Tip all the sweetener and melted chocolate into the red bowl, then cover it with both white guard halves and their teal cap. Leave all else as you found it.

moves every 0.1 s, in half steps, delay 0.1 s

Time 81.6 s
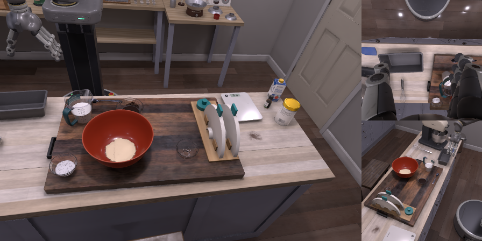C546 R365649474500600500599500515152t500408676i530590678m500590678r470590678e358528558

hold
B502500504
B508500513
B516500526
R503502497 B523501539
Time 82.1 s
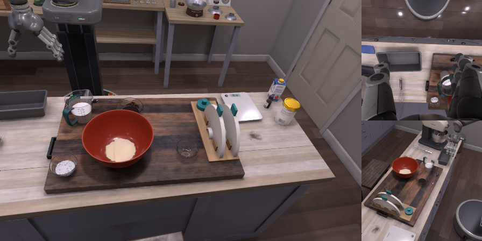C546 R370648471500600500598500519152t500408676i530590678m500590678r470590678e361528555

B530501550
R504500501 B535502558
B540502566
B543503571
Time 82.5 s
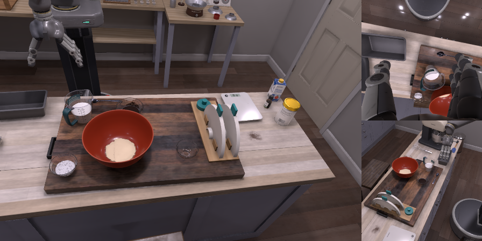C546 R399648462500600500593500536152t500408676i530590678m500590678r470590678e374528542

R502500499 B545503574
B545503574
B544503572
B542503570
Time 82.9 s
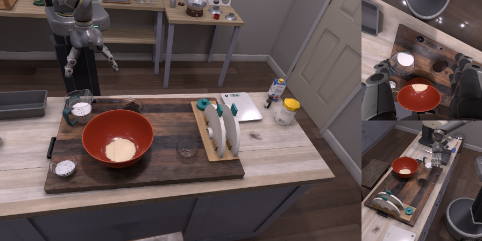C546 R437649456500600500583500556152t500408676i530590678m500590678r470590678e395528529

B539503564
B534502555
B527502544
R496498501 B520501533
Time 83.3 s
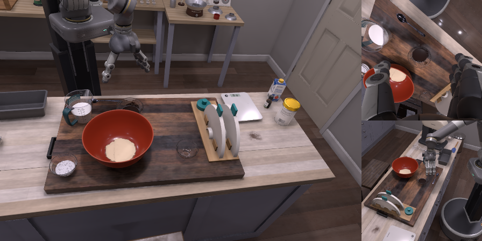C546 R467649458500600500572500570152t500408676i530590678m500590678r470590678e412528523

B513501521
R496500499 B506501509
R496500499
hold
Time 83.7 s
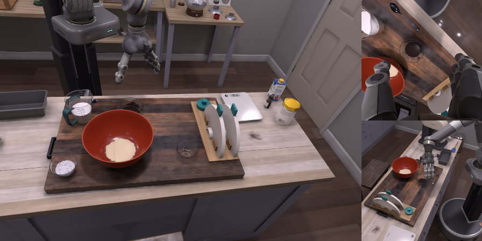C546 R472649459500600500569500572152t500408676i530590678m500590678r470590678e416528522

hold
hold
hold
hold
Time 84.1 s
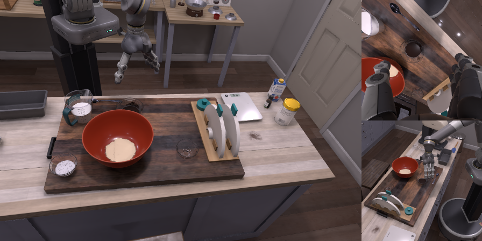C546 R472649459500600500569500572152t500408676i530590678m500590678r470590678e416528522

R495496495500504500500t500503500i500497500m500497500r500497500 B500500500
R491494485502510499500t500511500i500489500m500489500r500489500
R484490473505520497500t500511500i500488500m500488500r500488500
R475486461509528496500t500510499i500489499m500489499r500489499
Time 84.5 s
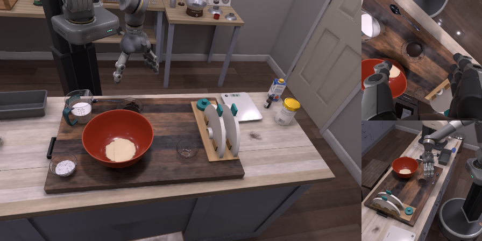C546 R471647456501600502575498566140t500417677i530580679m500580679r470580679e415528521

R466484446511538497500t500508499i500490499m500490499r500490499
R460486436512546495500t500507500i500496500m500496500r500496500
R458490430514550493500t500506500i500495500m500495500r500495500
R455494427514552493500t500498500i500498500m500498500r500498500
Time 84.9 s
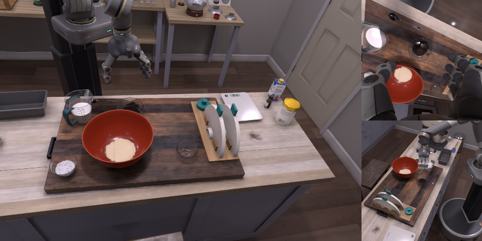C546 R463644443507599510592490538124t500425676i530572678m500572678r470572678e414531513

R455498427514554495500t500505502i500493501m500493501r500493501
R454502429514554495500t500502499i500499500m500499500r500499500
R454506429514552493500t500502500i500499500m500499500r500499500
R454510429514552493500t500510500i500495500m500495500r500495500
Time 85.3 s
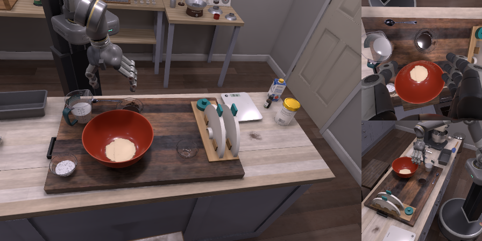C546 R453644427516597516599484496118t500427677i530569678m500569678r470569678e413537501

R454516429514552495500t500501500i500501500m500501500r500501500
R456518431512552495500t500501499
R456522431512554493500
R454524430512554493500
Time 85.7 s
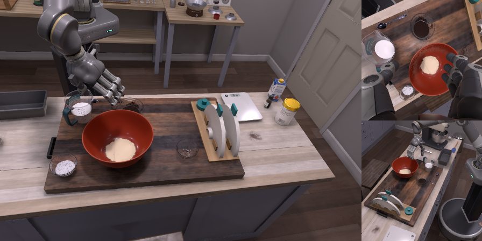C546 R444648411527595518588483456116t500429676i530569678m500569678r470569678e411545489

R452528428512552493500
R456532429512552493500
R456536431514554493500
R456538431512552495500
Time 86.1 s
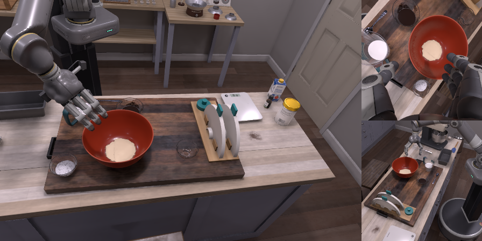C546 R434655395538591515562486423117t500429676i530569678m500569678r470569678e406556477

R454544430512552495500
R456548431512554493500
R457552433512552493500
R460554436510548494500
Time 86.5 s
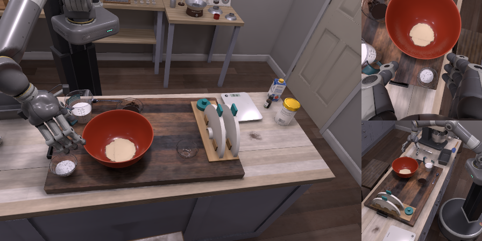C546 R424665380547588507526494404117t500429676i530569678m500569678r470569678e401570467

R466550446509542496500e488556472
R473540458507534498500
R483528471502524499500
R490518483500514498500
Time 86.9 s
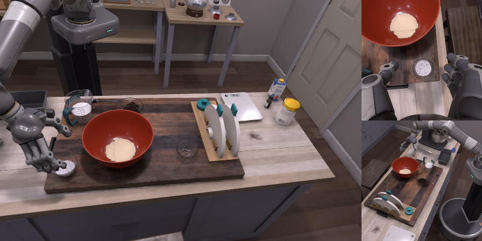C546 R418674370550587500500500400117t500429676i530569678m500569678r470569678e398581462

R496508493
hold
hold
hold
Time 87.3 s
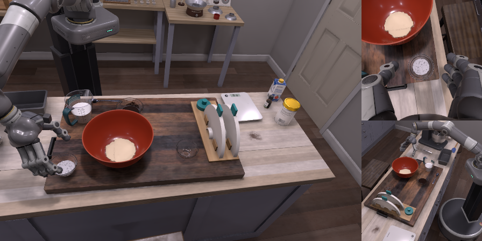C546 R418675369550587499498500400117t500429676i530569678m500569678r470569678e398582461

hold
R500512500
R500526500
R500548500
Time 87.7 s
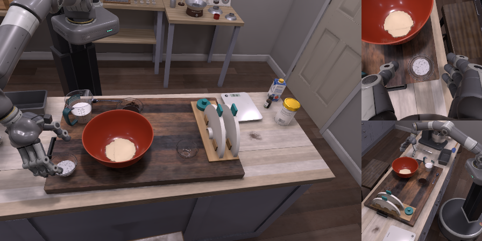C546 R418678369550587499498500400117t500429676i530569678m500569678r470569678e398583461

R500564502
R500566502
R500556502
R498536501
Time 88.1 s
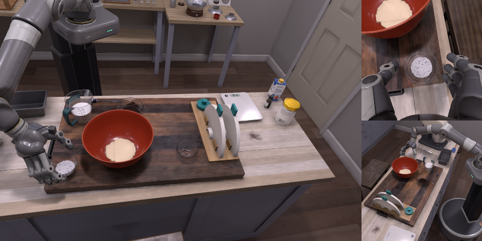C546 R418691369550586499498500400117t500429676i530569678m500569678r470569678e397590458

R498518501
R500506500
hold
hold
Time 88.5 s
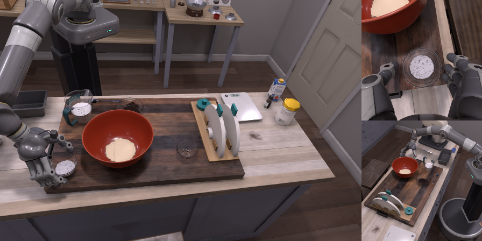C546 R418694369550587499498500400117t500429676i530569678m500569678r470569678e397592458

Rt500505500i500497500m500497500r500497500
Rt500512500i500489500m500489500r500489500
Ri500489500m500489500r500489500
Rt500509500i500489500m500489500r500489500
Rt500505500i500489500m500489500r500489500
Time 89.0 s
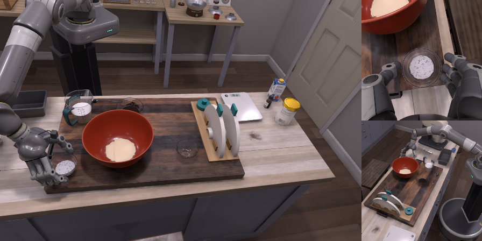C546 R418694369550587499498500400098t500439676i530560678m500560678r470560678e397592458

Rt500504500i500489500m500489500r500489500
Rt500505500i500488500m500488500r500488500
Rt500508500i500488500m500501500r500488500
Rt500501501i500500499m500499500r500500499
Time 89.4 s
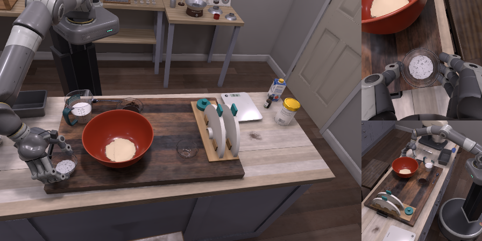C546 R418694369550587499498500400085t500442676i530547678m500550678r470547678e397592458

Rt500508500i500499499m500495499r500499499
Rt500515499i500494499m500489499r500497499
Rt500518498i500491499m500488498r500494499
Rt500520498i500487499m500484498r500491499
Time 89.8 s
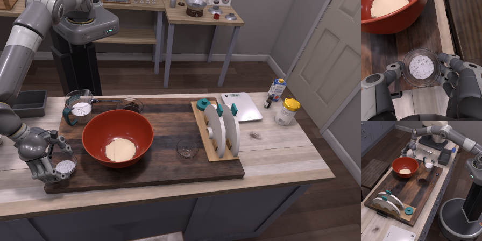C546 R418694369550587499498500400083t500445676i530547678m500551678r470543677e397592458

Rt500520498i500486499m500482498r500492499
Ri500485499
Rt500520498r500495500
Rm500482498
hold
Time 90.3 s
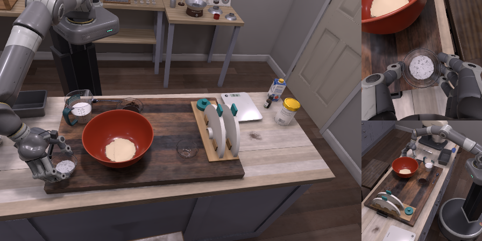C546 R418694369550587499498500400082t500446676i530546678m500551678r470538677e397592458

R500494500
R500484500
R501468502
R505450503500498500500
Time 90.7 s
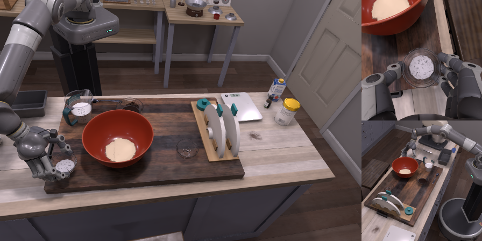C546 R418691369550586499498500400082t500446676i530546678m500551678r470538677e397589459

R509428504500494500500
R515412508500492500500
R522400510500488502500
R530396514500484500500
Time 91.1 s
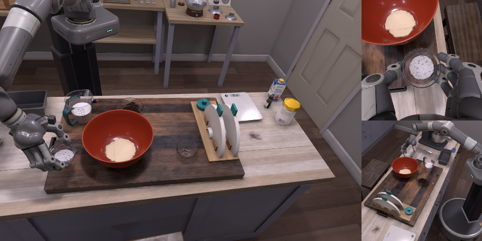C546 R421672371550587501504499400082t500446676i530546678m500551678r470538677e399579462

R537396516502480500500
R541398519501478502500
R548406521499474506500e529478516
R556416524497472512500
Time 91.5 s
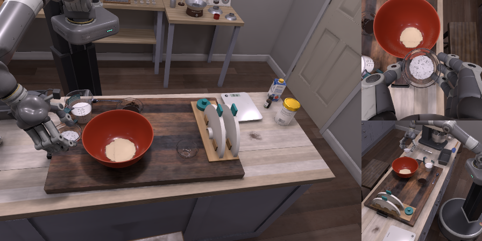C546 R429651375547588509520499402082t500446676i530546678m500551678r470538677e403572466

R562434526495470521500
R563456528491468529500
R564484531487468536500
R562512530484470539500
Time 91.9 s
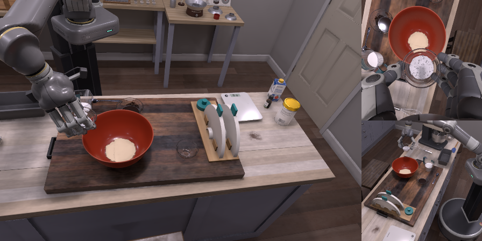C546 R442641381526596510542499409082t500446676i530546678m500551678r470538677e416567472

R559538527480472538500
R552556523480476536500
R540560521482480529500
R531558516487484519500
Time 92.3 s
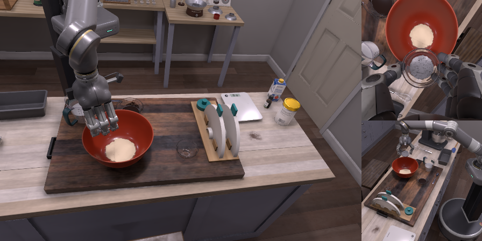C546 R453652387499600499559499419082t500446676i530546678m500551678r470538677e432563482

R516542510491490512500
R507524504494496507500
R504510501
hold
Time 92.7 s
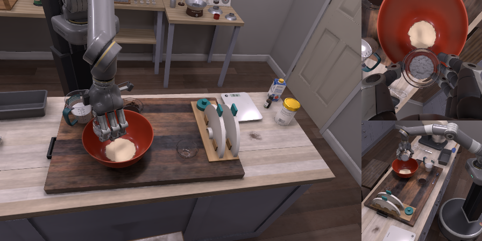C546 R455658388493600494562499422082t500446676i530546678m500551678r470538677e436564484

R501500502
hold
hold
R502498500497500505500
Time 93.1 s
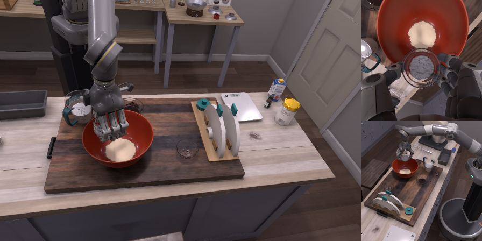C546 R455658388494600494562499422082t500446676i530546678m500551678r470538677e436564484

R502498500493500511500
R507500506487498519500
R507502506478498530500
R510502509472500538500
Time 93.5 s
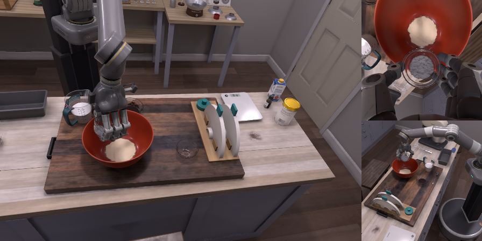C546 R456659388480597484563500422082t500446676i530546678m500551678r470538677e444563490

R512500509469500542500
R514500510466500543500e592536569
R512498509466500543500
R514496510469498542500
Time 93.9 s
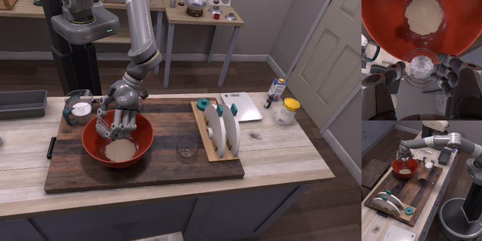C546 R458659390453580463562500422082t500446676i530546678m500551678r470538677e462570504

R512494509470498538500
R510494509473500534500
R510494509476500531500
R510494509478500530500
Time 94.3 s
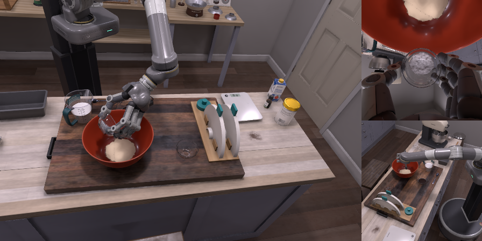C546 R460657391436556448563500422082t500446676i530546678m500551678r470538677e474583514

R510490509478500530500
R512484509478500530500
R514478510478500530500
R514472512479500528500
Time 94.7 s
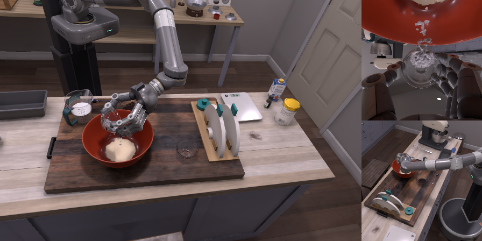C546 R463653393426532441563500422082t500446676i530546678m500551678r470538677e481597521

R512468511479500528500
R510468509479500528500
R510470509478500530500
R512472509476500529500
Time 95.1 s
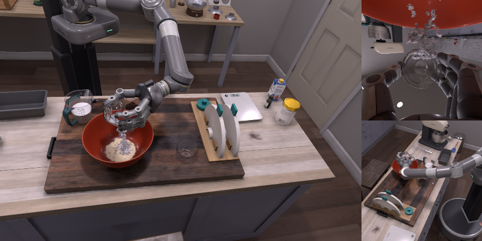C546 R465645395422507437563500422082t500446676i530546678m500551678r470538677e484610526

R510472509477500527500
R510474509479500528500
R509478506481500526500
R505484505484500521500
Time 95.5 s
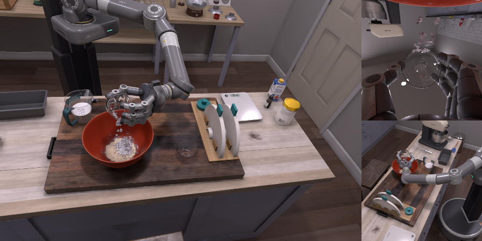C546 R468639397424481438563500422082t500446676i530546678m500551678r470538677e485623527

R503488503488500514500
R501492502494502507500
R500496500497502503500
R500500500500500502500
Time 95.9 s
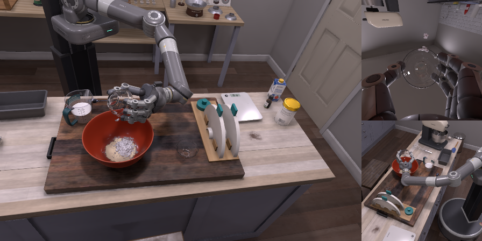C546 R468637398425473440562500422082t500446676i530546678m500551678r470538677e484628527

R500500500
hold
hold
hold
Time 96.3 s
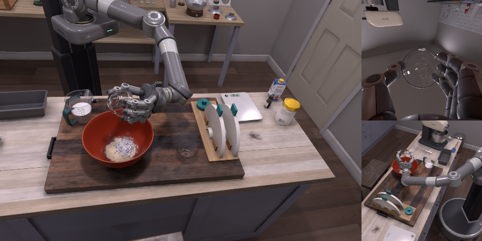C546 R468637398425472440562500422082t500446676i530546678m500551678r470538677e484628527

hold
hold
hold
Rm500482499r500495499
R496500499503500495500
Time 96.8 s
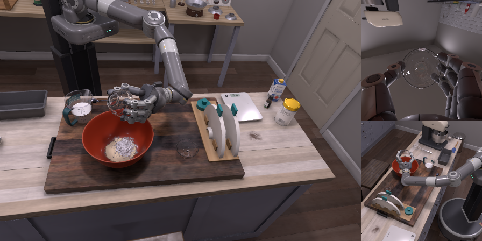C546 R468637398425472440562500422082t500446676i530546678m500550678r470538677e484628527

R495502497509500488500
R491504494518500478500
R486508490524500469500
R481510487531500460500
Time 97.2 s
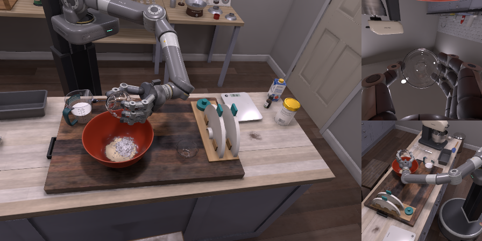C546 R466639396422492438562500422081t500446676i530546678m500550678r470538677e485616527

R477512484537500454500
R478512482538500450500
R478514482538500450500
R479514484539500450500
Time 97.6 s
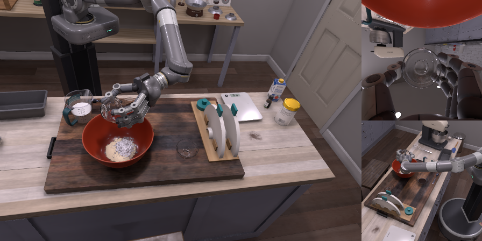C546 R462644393427536442562500422081t500446676i530546678m500550678r470538677e479589521

R481512485539500450500
R481512487538500450500
R481512487537500452500
R481504487537502452500
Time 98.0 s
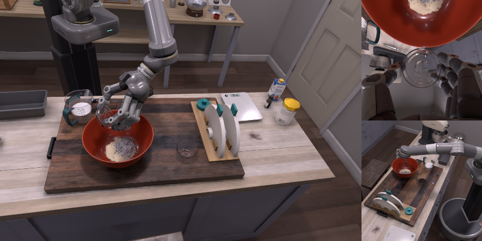C546 R458648390447574458562500422081t500446676i530546678m500550678r470538677e463568508

R479492484535504453500
R473470483532508455500
R468452481530512456500
R460444479529516458500
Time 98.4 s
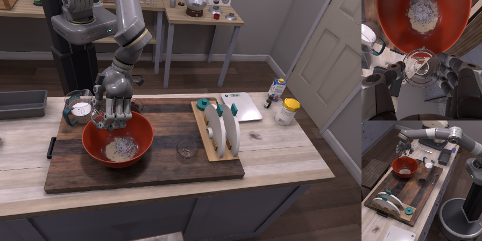C546 R454642387474595481558499419081t500446676i530546678m500550678r470538677e444560493

R452448478527520457500
R451464475526522455500
R448482477526524453500
R448500477524524453500
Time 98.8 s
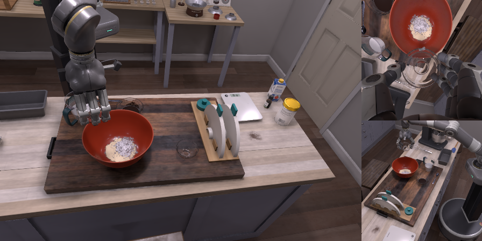C546 R444633382506600502544499410081t500446676i530546678m500550678r470538677e425563478

R448516477521524452500
R448536478518524455500
R446554478514524460500e433538462
R448574478510524469500e450536471
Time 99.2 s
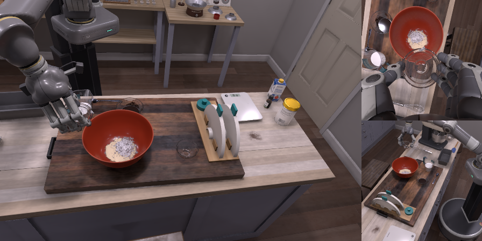C546 R434639377539591511528499404081t500446676i530546678m500550678r470538677e408570468

R452588479507526479500
R455596482503524488500
R459604483501522496500
R462608486500520500500
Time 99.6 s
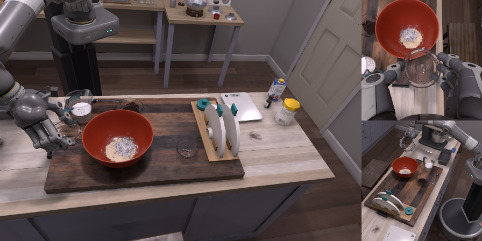C546 R425659372550586506511500401081t500446676i530546678m500550678r470538677e401577464

R468610488500518502500
R473606491500514502500
R479602493500512500500
R484588496500508500500
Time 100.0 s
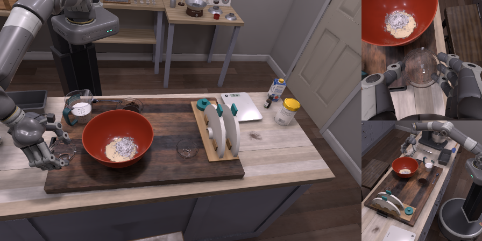C546 R419681370551586500500500400081t500446676i530546678m500550678r470538677e399586460

R490570499500504502500
R496548501500502502500
R500530502
R500516500
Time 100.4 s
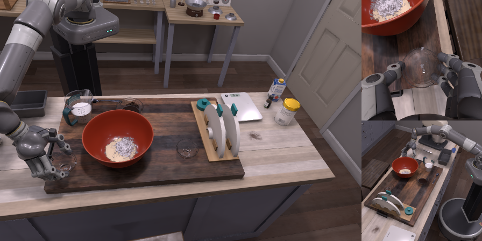C546 R417693369550586499498500400081t500446676i530546678m500550678r470538677e398592458

R500508500e509508498
hold
hold
hold
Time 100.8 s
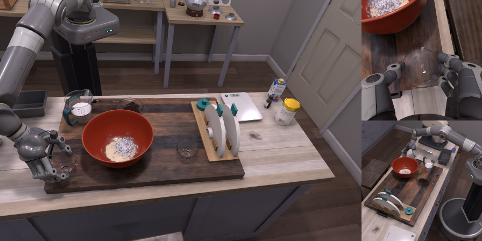C546 R418694369550586499498500400081t500446676i530546678m500550678r470538677e399593458

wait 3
Rt500510499i500493499m500491499r500497499
Rt500501500i500499500m500499500r500499500
R500498502t500499500i500502500m500502500r500502500
Rt500498500i500503500m500503500r500503500
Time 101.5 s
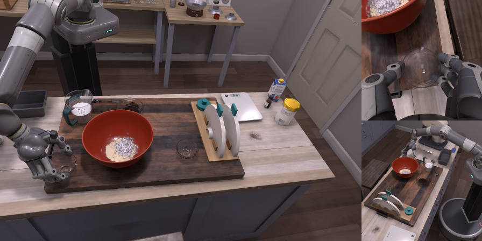C546 R417694369550587499498500400084t500444675i530547678m500551678r470538677e399592458

Rt500497500i500504500m500504500r500504500
Rt500493500i500510500m500508500r500513500
Rt500485500i500518500m500515500r500525501
R500500500t500489501i500515500m500511500
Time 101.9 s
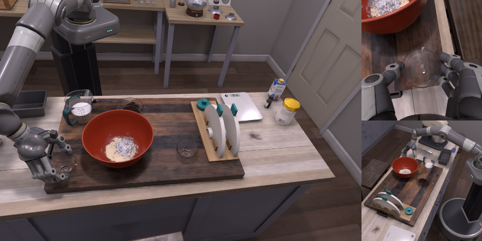C546 R417694369550587499498500400095t500440676i530554679m500558679r470547678e399592458

Rt500494500r500515500
Rm500501499
R500498500
R500492500
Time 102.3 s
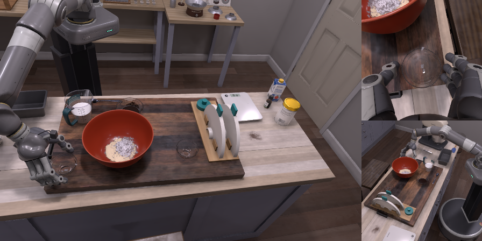C546 R417694369550587499498500400111t500432676i530566678m500566678r470566678e399592458

R500482500
R501468502
R504452507500498502500
R511432515497494505500
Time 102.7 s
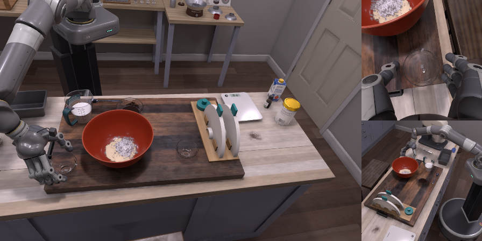C546 R418689370550587499498500400111t500432676i530566678m500566678r470566678e400587459

R520420528495490511500t500497500i500503500m500503500r500504500
R532416545492486516500t500490500i500512500m500512500r500512500
R542418560490480522500t500486500i500517499m500516500r500516500
R549424574487474526500t500488501i500513500m500514500r500513500
